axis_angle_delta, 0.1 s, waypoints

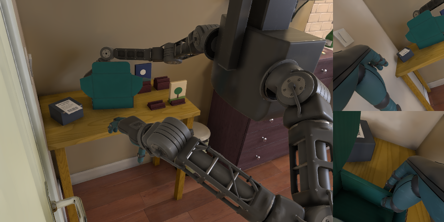R 471 -656 62, -4 20 -98, 98 -17 -7, 9, tips 15 36 124, 21 59 125, 4 60 125, -12 58 122. L 457 90 273, 13 -38 -91, -31 86 -41, 96, tips 15 12 123, 21 -106 124, 4 -106 125, -13 -107 122. Base. Camera 599 653 752, -34 -77 -53, -93 37 7

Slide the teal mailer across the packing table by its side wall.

right position: -0.1 0.0 0.1; rotation: 0.19 -0.05 -0.98 0.1; gripper: 0.0; thumb: 0.2 1.4 -0.6; index: 0.0 -0.9 -0.3; middle: 0.0 -0.6 -0.2; ring: 0.0 -0.3 -0.1
left position: 0.0 0.1 0.0; thumb: 0.0 0.0 0.0; index: 0.0 0.0 0.0; middle: 0.0 0.0 0.0; ring: 0.0 0.0 0.0
base: -0.1 0.0 0.0
